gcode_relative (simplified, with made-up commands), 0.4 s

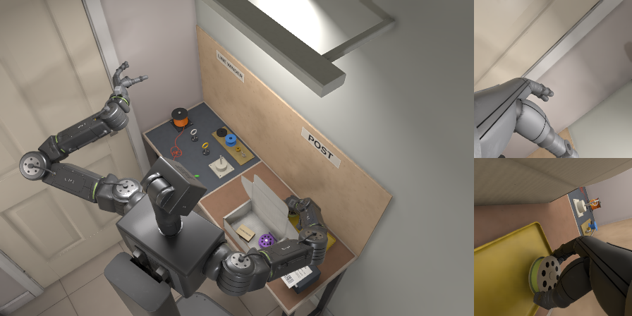R 590 -127 39, 36 -5 -93, -1 100 -5, 55, tips 13 8 105, 19 77 107, 5 75 105, -8 33 49, -18 34 44. L 397 450 673, 100 -7 1, -8 -100 2, 81, tips 13 11 103, 20 -89 104, 5 -89 105, -8 -34 56, -18 -33 50. Base. Camera -267 -473 1644, 47 35 -81, 59 -81 -1

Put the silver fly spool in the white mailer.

T1 G91 G1 X-40.1 Y-77.3 Z33.1 A0.5 B-0.4 C0.3 S40.0
T2 G91 G1 X-0.3 Y-0.4 Z0.2
